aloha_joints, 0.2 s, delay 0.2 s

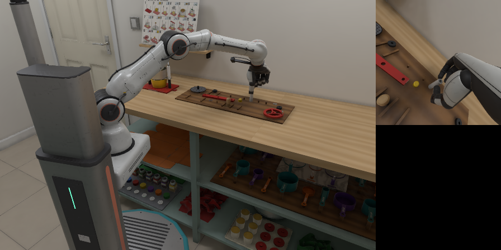R joints 49 49 56 17 59 -76, 655 -518 921, 0 0 -100, 100 -8 0, 13, tips 24 42 155, 25 91 157, 9 61 105, -14 57 94, -30 55 85. Torso joints 467. Base. Camera -795 -582 1495, 84 25 -48, 27 -96 -3
[0.855, 0.863, 0.984, 0.297, 1.038, -1.329, 0.09, 0.024, 0.042, 0.155, 0.025, 0.091, 0.157, 0.009, 0.061, 0.105, -0.014, 0.057, 0.094, -0.030, 0.055, 0.085, 0.467, 0.000, 0.000, 0.000]

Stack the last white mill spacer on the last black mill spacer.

[0.854, 0.866, 0.991, 0.305, 1.025, -1.333, 0.09, 0.024, 0.044, 0.155, 0.025, 0.089, 0.157, 0.009, 0.062, 0.106, -0.014, 0.057, 0.094, -0.030, 0.055, 0.084, 0.467, 0.000, 0.000, 0.000]
